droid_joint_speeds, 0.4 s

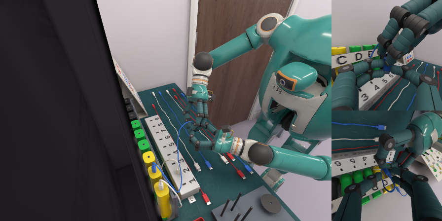R joints 48 39 -25 110 55 -78 -38, 532 -91 191, 48 47 -74, -13 87 47, 19, tips 0 -18 146, 12 18 147, -12 18 147. L joints 30 9 -25 91 71 -25 41, 539 -87 164, 58 -82 0, -82 -58 2, 10, tips 0 15 129, 12 -12 130, -12 -11 131. Torso joints 484. Base. Camera 808 253 633, -34 -68 -65, -88 47 -4

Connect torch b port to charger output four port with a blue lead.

[0.01, -0.01, -0.01, -0.05, 0.00, 0.02, -0.03, 0.97, 0.000, 0.015, 0.000, 0.000, -0.014, 0.000, 0.000, -0.014, 0.000, 0.00, 0.00, 0.00, 0.00, 0.00, 0.00, 0.00, 1.00, 0.000, 0.000, 0.000, 0.000, 0.000, 0.000, 0.000, 0.000, 0.000, 0.000, 0.000, 0.000, 0.000]
